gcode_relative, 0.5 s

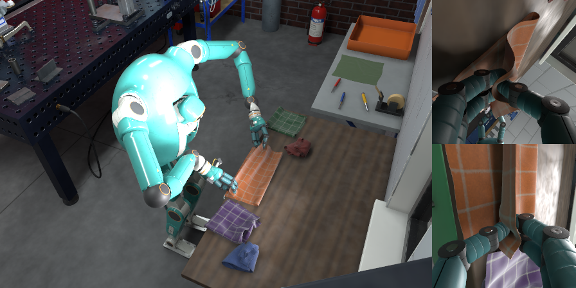R 394 -137 813, 76 10 -64, 64 0 77, 0, tips 0 -2 142, 12 5 145, -12 6 145. L 425 154 819, 54 -71 -45, 65 1 76, 0, tips 0 0 141, 12 -5 145, -12 -7 146. Base. Camera 800 -1060 2078, -33 63 -70, 91 42 -4

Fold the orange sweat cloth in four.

T1 G91 G1 X-3.1 Y0.0 Z-0.8 A0.0 B-0.8 C0.0 S0.0
T1 M100 (thumb) 0.0 -17.0 9.2
T1 M100 (index) 0.0 14.9 6.9
T1 M100 (middle) 0.0 13.5 6.3
T2 G91 G1 X-4.7 Y0.6 Z0.4 A-0.1 B-1.0 C0.0 S0.0
T2 M100 (thumb) 0.0 17.0 9.9
T2 M100 (index) 0.0 -12.6 5.4
T2 M100 (middle) 0.0 -14.6 6.3
